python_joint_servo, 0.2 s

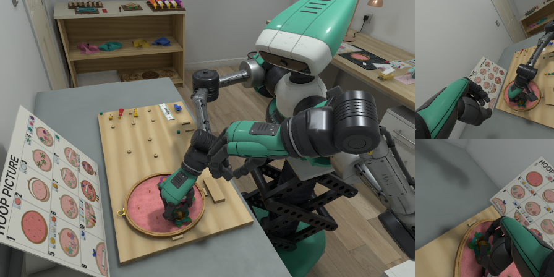R joints 102 -9 -88 73 56 -70 58, 518 244 857, 0 0 -100, 87 50 0, 4, tips 17 32 107, 19 58 109, 6 45 63, -10 43 56, -22 42 51. L joints 88 88 -26 99 118 -88 -15, 440 383 1157, 20 -16 -97, -77 59 -26, 12, tips 15 -33 125, 21 -60 125, 4 -60 126, -12 -61 122, -28 -63 109. Torso joints 149. Base. Camera 583 724 1504, -21 -76 -61, -97 22 6
right.servo_j([1.777, -0.165, -1.530, 1.282, 0.978, -1.225, 1.010])
right.gripper.move(0.004)
right.move_thumb(0.017, 0.032, 0.107)
right.move_index(0.019, 0.058, 0.109)
right.move_middle(0.006, 0.045, 0.063)
right.move_ring(-0.010, 0.043, 0.056)
right.move_little(-0.022, 0.042, 0.051)
left.servo_j([1.537, 1.544, -0.452, 1.726, 2.052, -1.530, -0.269])
left.gripper.move(0.012)
left.move_thumb(0.015, -0.033, 0.125)
left.move_index(0.021, -0.060, 0.125)
left.move_middle(0.004, -0.060, 0.126)
left.move_ring(-0.012, -0.061, 0.122)
left.move_little(-0.028, -0.063, 0.109)
torso.move(0.149)
base.move(0.000, 0.000, 0.000)

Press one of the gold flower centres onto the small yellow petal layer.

right.servo_j([1.784, -0.154, -1.520, 1.296, 0.987, -1.232, 0.999])
right.gripper.move(0.012)
right.move_thumb(0.017, 0.027, 0.107)
right.move_index(0.017, 0.066, 0.108)
right.move_middle(0.006, 0.044, 0.068)
right.move_ring(-0.010, 0.041, 0.059)
right.move_little(-0.021, 0.041, 0.054)
left.move_index(0.021, -0.060, 0.126)
left.move_little(-0.027, -0.063, 0.109)
base.move(0.000, 0.000, -0.001)
